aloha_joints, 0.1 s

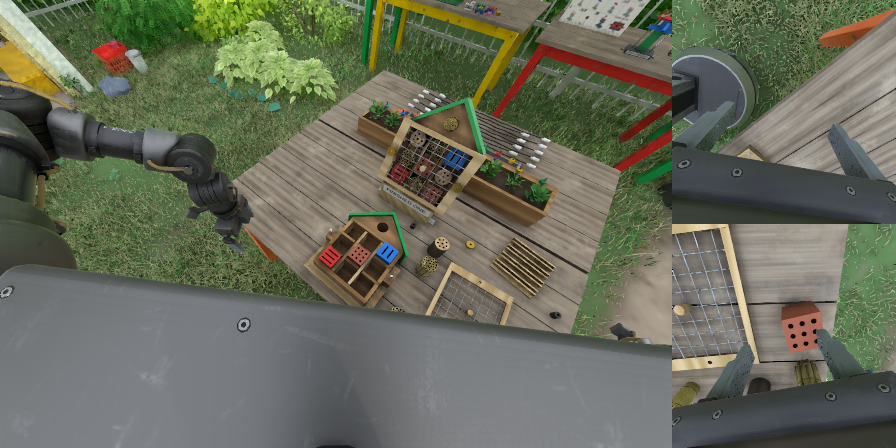R joints 70 101 -126 125 -39 -24 -58, 145 -534 127, 0 0 -100, -37 -93 0, 74. L joints 88 48 -123 121 -60 -17 72, 390 325 160, 0 -1 -100, 100 7 0, 110. Torso joints 839. Base. Camera 114 8 777, 48 6 -88, 12 -99 0
[1.543, 0.842, -2.139, 2.108, -1.053, -0.303, 1.257, 1.00, 1.228, 1.767, -2.197, 2.177, -0.680, -0.427, -1.011, 0.67, 0.839, 0.000, 0.000, 0.000]

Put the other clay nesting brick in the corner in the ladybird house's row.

[1.541, 0.840, -2.139, 2.104, -1.052, -0.302, 1.255, 1.00, 1.151, 1.769, -2.246, 2.100, -0.523, -0.390, -1.119, 0.67, 0.840, 0.000, 0.000, 0.000]
